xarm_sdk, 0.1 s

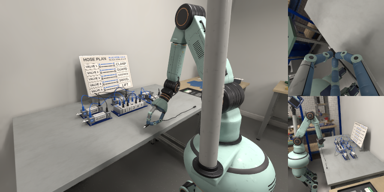R 258 122 912, -4 70 -71, 16 -70 -69, 5, tips 0 -17 146, 8 1 143, -7 1 141. Base. Camera -211 589 1321, 70 -62 -36, -66 -75 3
arm.set_servo_cartesian([257.9, 121.7, 911.9, -135.8, -5.1, 8.2])
arm.set_gripper_position(32)
arm.move_thumb(0.0, -17.2, 145.9)
arm.move_index(8.2, 0.7, 142.9)
arm.move_middle(-6.6, 0.7, 141.4)
base.move(0.0, 0.0, 0.0)

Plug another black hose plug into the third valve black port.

arm.set_servo_cartesian([259.7, 121.9, 938.7, -137.9, -9.9, 16.5])
arm.set_gripper_position(19)
arm.move_thumb(0.0, -16.5, 145.6)
arm.move_index(-4.8, -1.3, 135.9)
arm.move_middle(7.4, -3.3, 132.4)
base.move(-0.1, 0.1, 0.0)
